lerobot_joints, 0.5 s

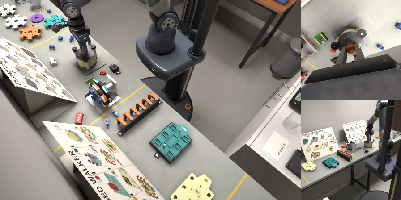R joints 18 28 100 0 53 -18, 431 -121 968, 0 0 -100, 1 -100 0, 27. Torso joints 528. Base. Camera 627 627 1669, -35 -41 -84, -81 58 6
{"j1.pos": 18.0, "j2.pos": 27.6, "j3.pos": 99.8, "j4.pos": -0.2, "j5.pos": 52.7, "j6.pos": -18.3, "grip.pos": 24, "t1.pos": 527.7, "forward.pos": 0.0, "left.pos": 0.0, "turn_left.pos": 0.0}

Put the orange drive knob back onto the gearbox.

{"j1.pos": 18.1, "j2.pos": 26.8, "j3.pos": 99.5, "j4.pos": -0.1, "j5.pos": 53.8, "j6.pos": -18.4, "grip.pos": 0, "t1.pos": 527.6, "forward.pos": 0.0, "left.pos": -0.1, "turn_left.pos": 0.0}
